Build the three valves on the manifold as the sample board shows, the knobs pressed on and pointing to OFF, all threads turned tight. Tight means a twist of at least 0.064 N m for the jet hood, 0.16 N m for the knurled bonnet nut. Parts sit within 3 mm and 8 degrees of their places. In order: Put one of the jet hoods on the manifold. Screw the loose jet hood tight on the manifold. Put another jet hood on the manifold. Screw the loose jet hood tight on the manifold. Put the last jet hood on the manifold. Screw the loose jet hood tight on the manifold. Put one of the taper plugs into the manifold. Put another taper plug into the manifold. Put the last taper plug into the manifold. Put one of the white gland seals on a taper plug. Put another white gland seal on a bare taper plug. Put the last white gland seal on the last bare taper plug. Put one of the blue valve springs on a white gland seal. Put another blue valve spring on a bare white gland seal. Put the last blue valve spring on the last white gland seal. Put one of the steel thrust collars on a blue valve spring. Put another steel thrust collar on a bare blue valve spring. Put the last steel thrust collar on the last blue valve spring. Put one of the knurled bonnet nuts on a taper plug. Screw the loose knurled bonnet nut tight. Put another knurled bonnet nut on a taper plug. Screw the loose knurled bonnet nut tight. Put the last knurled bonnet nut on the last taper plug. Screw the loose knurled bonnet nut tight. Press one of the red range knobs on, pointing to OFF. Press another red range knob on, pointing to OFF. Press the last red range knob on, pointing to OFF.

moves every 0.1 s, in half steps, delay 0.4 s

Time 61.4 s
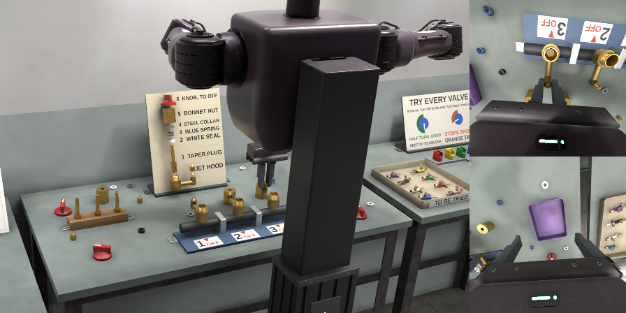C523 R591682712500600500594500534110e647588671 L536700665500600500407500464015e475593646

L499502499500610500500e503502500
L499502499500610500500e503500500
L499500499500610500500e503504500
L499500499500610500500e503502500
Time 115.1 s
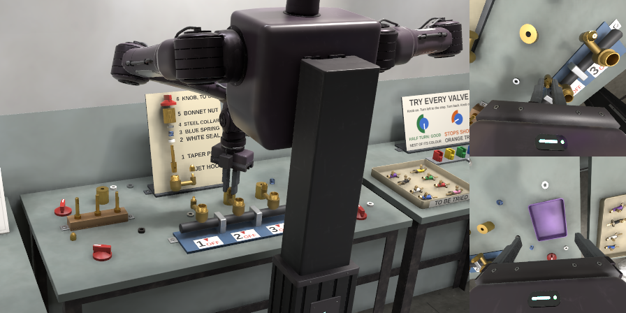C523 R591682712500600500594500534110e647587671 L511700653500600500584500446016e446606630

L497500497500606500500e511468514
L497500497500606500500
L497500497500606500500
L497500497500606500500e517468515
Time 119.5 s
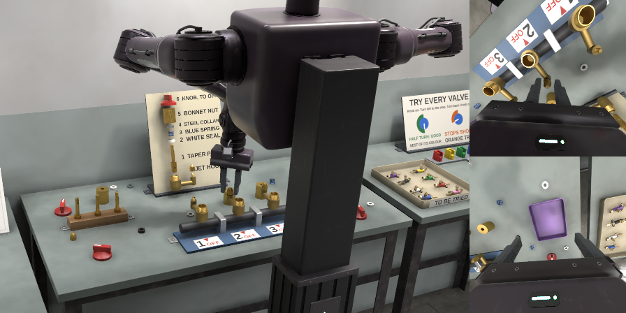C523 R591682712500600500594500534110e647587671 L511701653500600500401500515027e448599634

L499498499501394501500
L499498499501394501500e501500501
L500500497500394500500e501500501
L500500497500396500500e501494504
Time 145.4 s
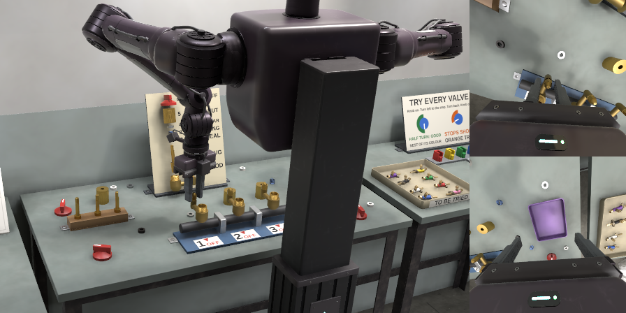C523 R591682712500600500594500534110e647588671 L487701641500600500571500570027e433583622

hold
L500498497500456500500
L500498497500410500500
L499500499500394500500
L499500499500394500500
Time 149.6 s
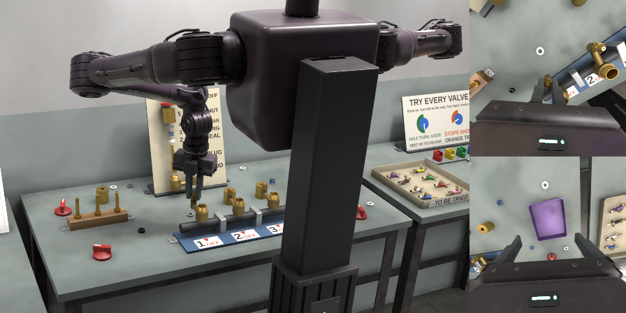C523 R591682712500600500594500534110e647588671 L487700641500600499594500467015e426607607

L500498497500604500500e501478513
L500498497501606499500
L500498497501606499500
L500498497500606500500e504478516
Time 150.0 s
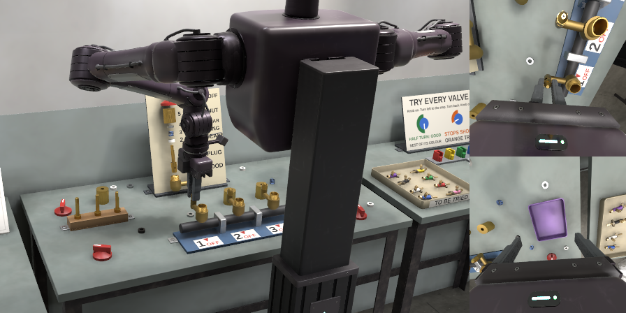C523 R591682712500600500594500534110e647588671 L487701641500600500545500411015e426604609

L500498497500606500500
L500498497500606500500
L500498494500606500500e507476516
L500498494501606499500
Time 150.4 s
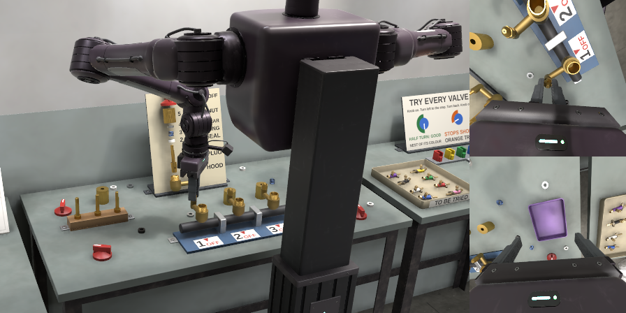C523 R591682712500600500594500534110e647588671 L487701641500600500467500406015e427600611

L499498496500606500500
L499498496500606500500
L499498496500606500500e508472517
L499498496500606500500
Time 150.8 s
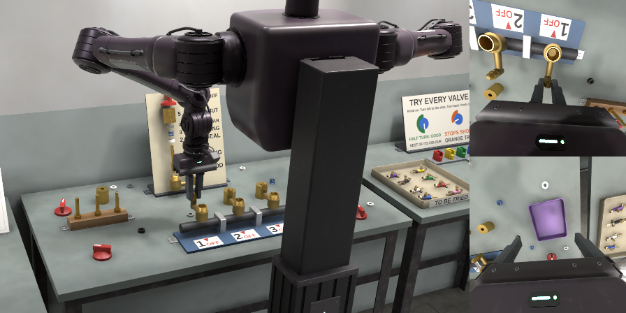C523 R591682712500600500594500534110e647588671 L487701641500600500409500458015e428595614

L499498496500606500500e505482511
L499498496500606500500e501494504
L499498496500606500500e499504499
L499498496500606500500e500502500
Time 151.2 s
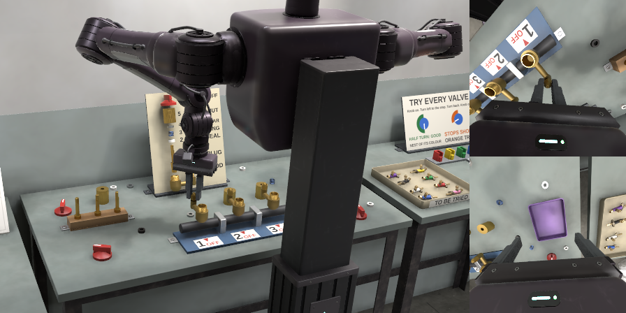C523 R591682712500600500594500534110e647588671 L487701641500600500407500537015e430590618

L499498496500606500500
L497498497500606500500e499496501
L497498497500606500500
L497498497500606500500
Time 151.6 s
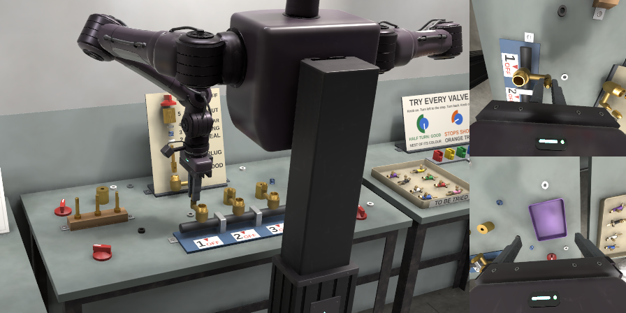C523 R591682712500600500594500534110e647588671 L487701641500600500462500593015e430588619

L497498497500600500512
L497498497500562500500
hold
hold
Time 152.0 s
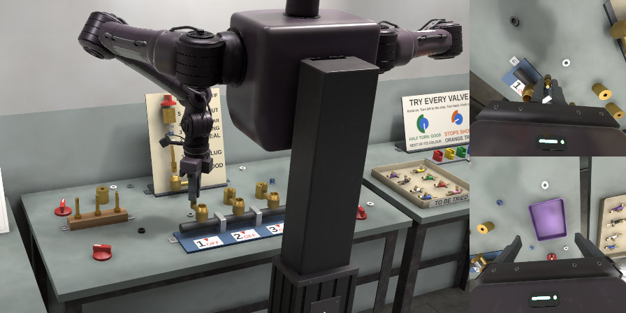C523 R591682712500600500594500534110e647588671 L487701641500600500540500591015e431587619

hold
hold
hold
hold
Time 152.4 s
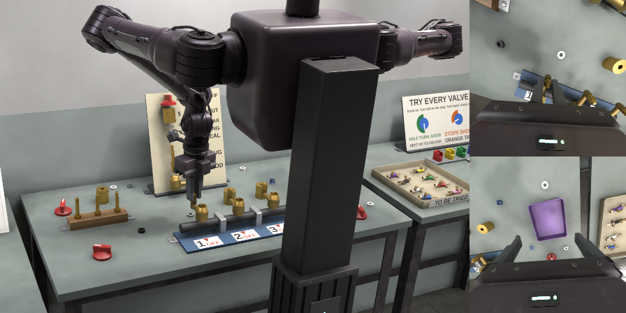C523 R591682712500600500594500534110e647588671 L487701641500600500571500570023e432584621

L500498497500456500500
L500498497500412500500
L497500497500396500500
L497500497500394500500
L500500497500394500500
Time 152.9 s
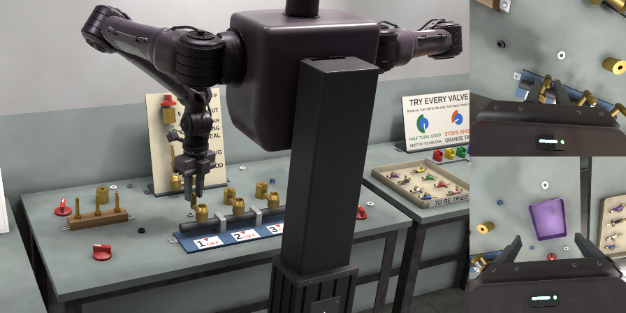C523 R591682712500600500594500534110e647588671 L487701641500600500571500570027e432583621

L500500497501394501500
L499500499501394501500
L499498499500394500500e495520489
L500498497500394500500
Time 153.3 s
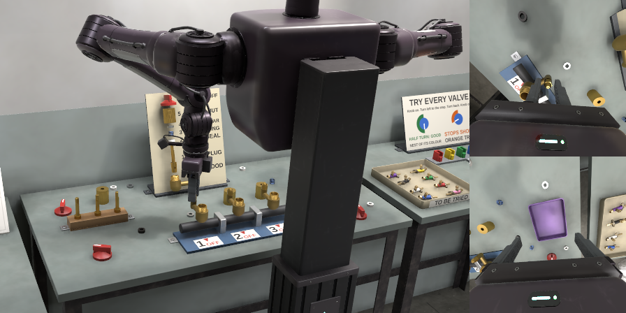C523 R591682712500600500594500534110e647588671 L487700641500600500506500600027e430589618

L500498497500394500500
L500500497500396500500
L500500497500396500500
L500500497500394500500e497514491
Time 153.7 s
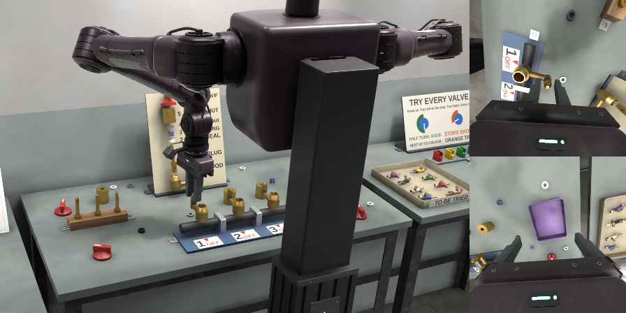C523 R591682712500600500594500534110e647588671 L487700641500600500432500573027e428595614

L499500499500394500500
L499498499501394501500
L499500496501394501500
L500500497500394500500
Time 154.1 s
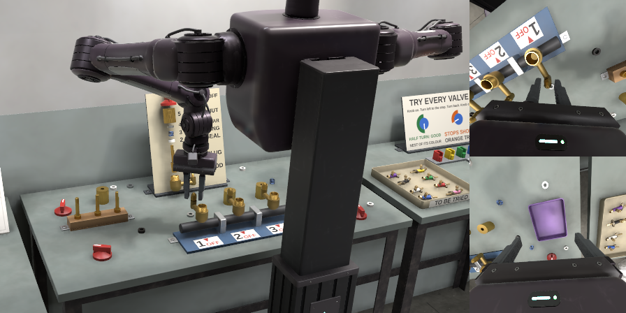C523 R591682712500600500594500534110e647588671 L487700641500600500400500502027e427600611

L500498497500394500500
L499498499500394500500e497512491
L499500499500394500500e500506497
L499500499500394500500e501496504
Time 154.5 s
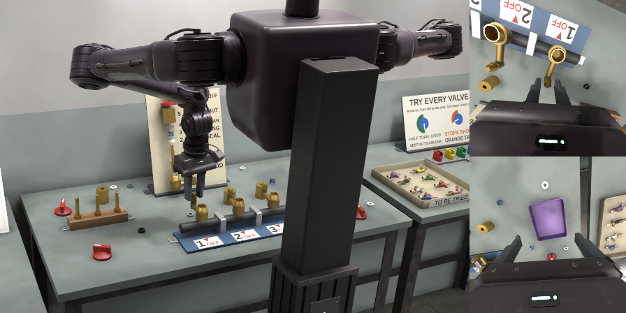C523 R591682712500600500594500534110e647588671 L487700641500600500429500429027e426604609

L500500497500394500500
L500498497500396500500e501506499
L499500496500394500500e500492506
L500500497500394500500
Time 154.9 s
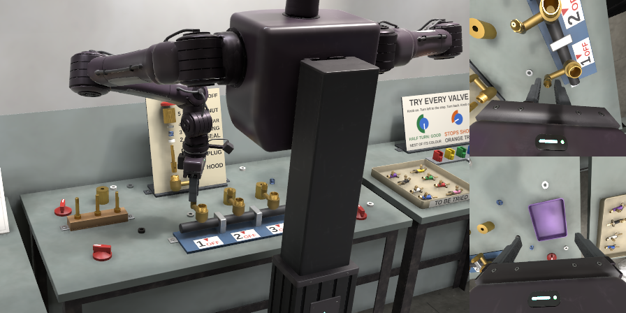C523 R591682712500600500594500534110e647588671 L487700641500600500502500400027e426607607

L500498497500402500500
L499498499500438500500
hold
hold
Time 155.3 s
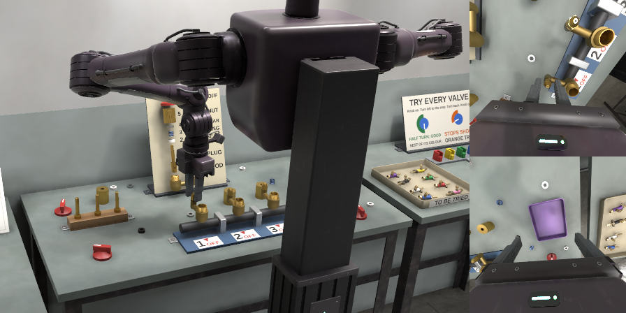C523 R591682712500600500594500534110e647588671 L487701641500600500574500432027e426606607

L500500497500500500483
hold
hold
hold
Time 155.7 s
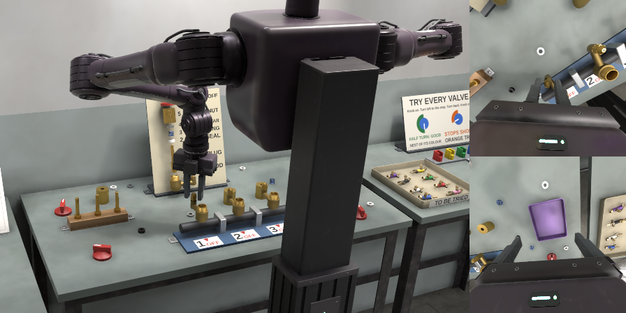C523 R591682712500600500594500534110e647588671 L487700641500600500596500473027e426608606

hold
hold
L499498496501508499494
L499498496501546499500e500486506
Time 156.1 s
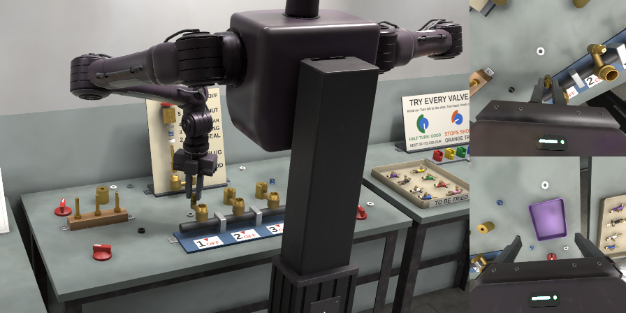C523 R591682712500600500594500534110e647588671 L487700641500600500596500474016e426609606

L499498496500584500500
L499498496500602500500
L499498496500606500500
L499498496500606500500e501476516
L499498496500606500500
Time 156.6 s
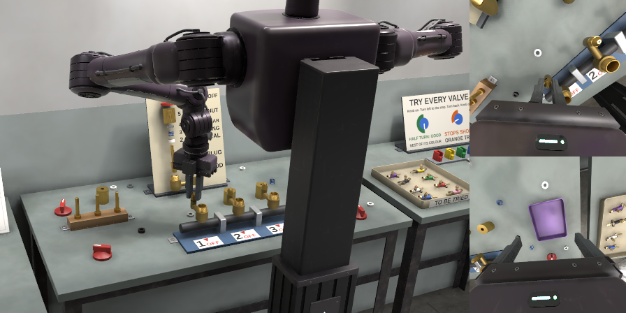C523 R591682712500600500594500534110e647588671 L487701641500600500588500452016e426607606

L499498496501606501500
L499498496501606501500
L499498496500606500500e504476516
L499498496500606500500
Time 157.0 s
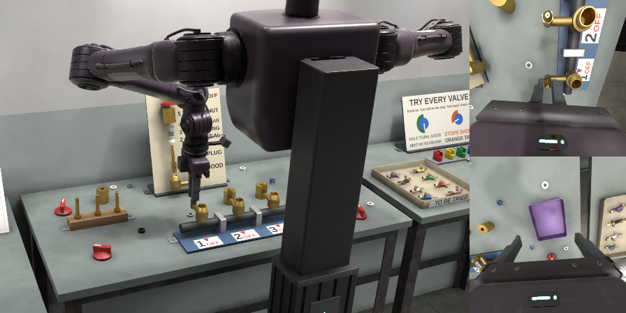C523 R591682712500600500594500534110e647588671 L487701641501600500526500404016e426603609

L499498496500606500500
L499498496500606500500
L499498496500606500500e509474519
L499498496500606500500
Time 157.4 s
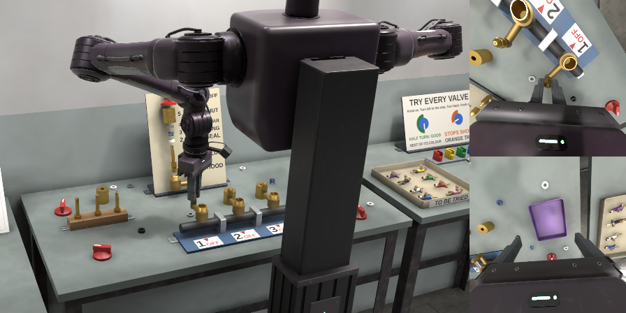C523 R591682712500600500594500534110e647588671 L487701641500600500449500414016e427599612

L499498496500606500500
L499498496500606500500
L499498496500606500500e512472519
L499498496500606500500
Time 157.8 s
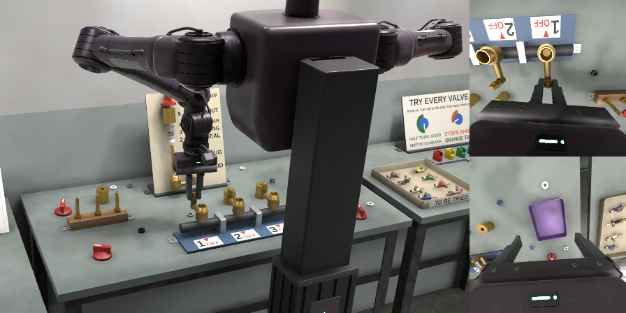C523 R591682712500600500594500534110e647588671 L487701641500600500403500478016e428594615

L499498496500606500500e504494504
L499498496500606500500
L499498496500606500500e499504499
L499498496500606500500
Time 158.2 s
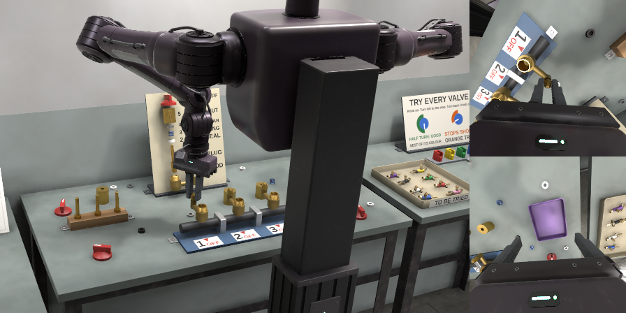C523 R591682712500600500594500534110e647588671 L487701641500600500422500563016e431588619

L499498496500606500500e496502498
L499498496500606500500
L499498496500606500500
L499498496500598500511
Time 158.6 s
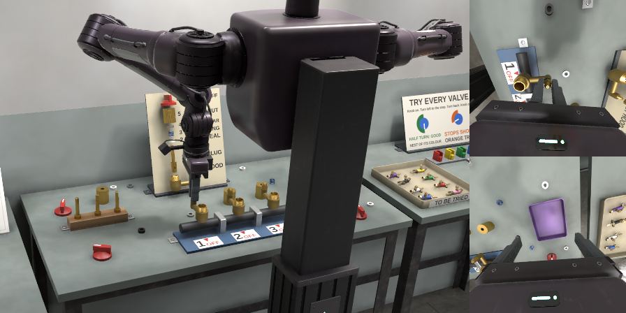C523 R591682712500600500594500534110e647588671 L487701641500600500492500600016e431588619

L499498496500560500500
L499498496500522500500
hold
hold
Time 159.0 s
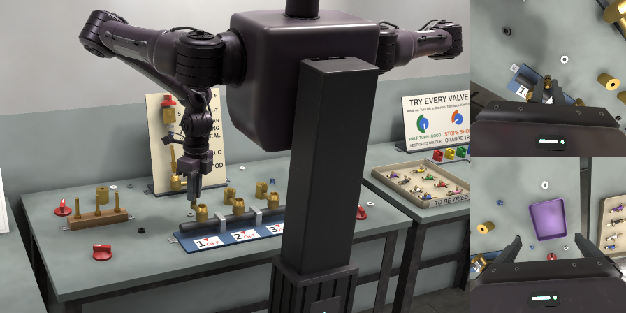C523 R591682712500600500594500534110e647588671 L487701641500600500558500582016e431586620

hold
L500498500
hold
hold
